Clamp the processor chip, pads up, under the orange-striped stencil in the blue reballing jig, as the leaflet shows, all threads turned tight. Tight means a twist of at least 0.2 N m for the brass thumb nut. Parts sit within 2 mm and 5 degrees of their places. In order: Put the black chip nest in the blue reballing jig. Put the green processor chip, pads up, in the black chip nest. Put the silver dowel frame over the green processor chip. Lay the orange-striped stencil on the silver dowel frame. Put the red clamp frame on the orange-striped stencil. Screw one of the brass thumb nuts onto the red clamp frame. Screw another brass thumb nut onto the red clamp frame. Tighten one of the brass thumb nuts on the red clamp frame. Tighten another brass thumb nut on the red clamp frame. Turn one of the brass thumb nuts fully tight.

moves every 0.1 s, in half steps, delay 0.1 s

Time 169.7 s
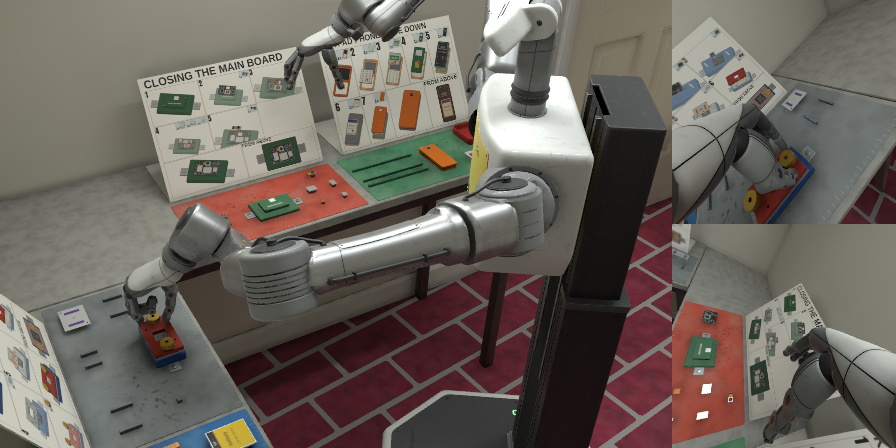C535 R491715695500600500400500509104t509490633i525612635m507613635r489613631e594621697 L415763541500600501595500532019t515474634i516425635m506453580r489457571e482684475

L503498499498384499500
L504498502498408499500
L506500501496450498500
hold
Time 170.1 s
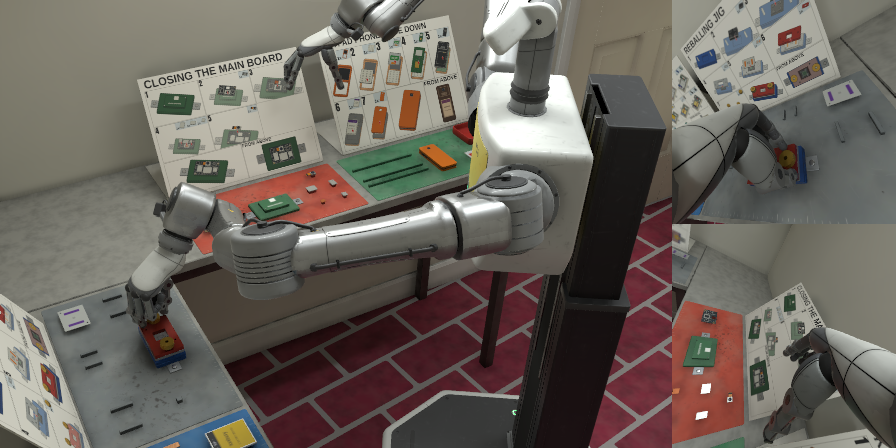C535 R491715696500600500400500509104t509490633i525612635m507613635r489613631e594621698 L416763542500600501558499581019t514474634i516425635m507453580r489457571e478688490

hold
Lt501497500i500503500
Lt501496500i500505500
Lt501496500
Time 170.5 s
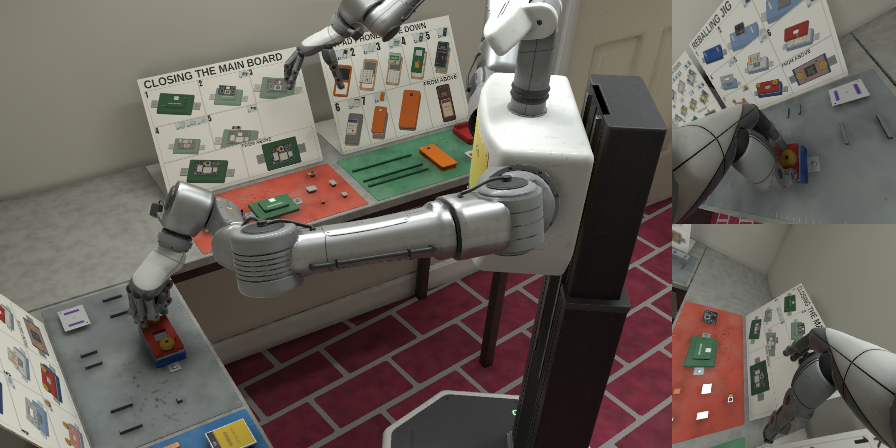C535 R491715696500600500400500509104t509490633i525612635m507613635r489613631e594621698 L416763541501600500558500582017t515473634i516426635m507453580r489457571e478688490

Lt501496500i500505500
Li500501500
Lt501497501
Lt500497499i501506498
Lt501487496i502516495m500500497r500500497
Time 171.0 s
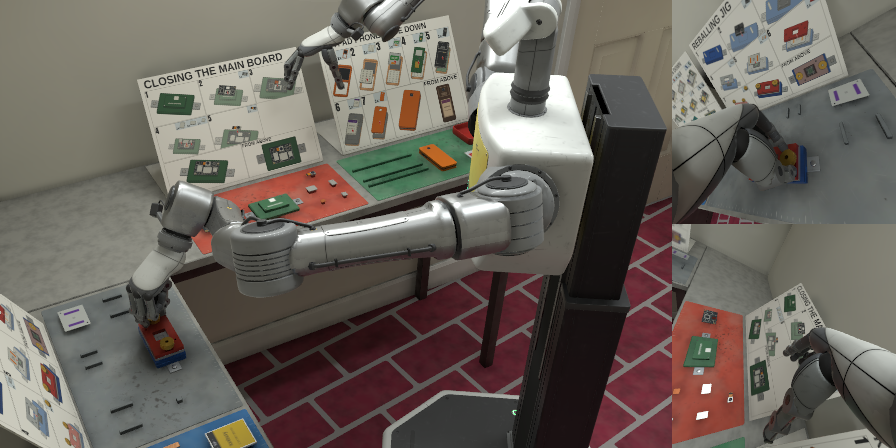C535 R491715696500600500400500509104t509490633i525612635m507613635r489613631e594621698 L416763541501600500558500582011t515468634i517430635m507453580r489457571e478688490

Lt501484495i502519495
Lt501484495i502518495m500500496r500500497
Lt501484495i503518495m500500497r500500497
Lt501483495i503518494m500500497r500500497
Lt501482494i503519493m500500497r500500497
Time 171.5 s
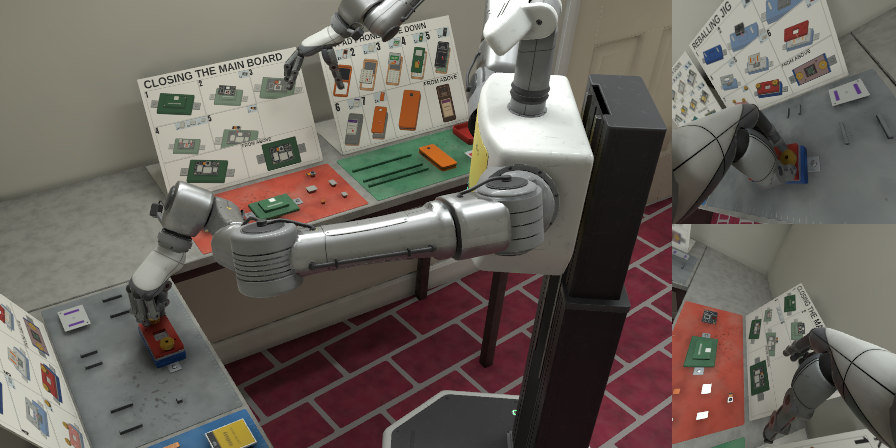C535 R491715696500600500400500509104t509490633i525612635m507613635r489613631e594621698 L416763541501600500558500582009t516468634i516431635m507453575r489457567e478688490

Lt501482494m500500497r500499497
Lt502479493i504522492m500500497r500499497
Lt502474491i505526490m500500497r500499497
Lt502471489i505529488m500500497r500499497
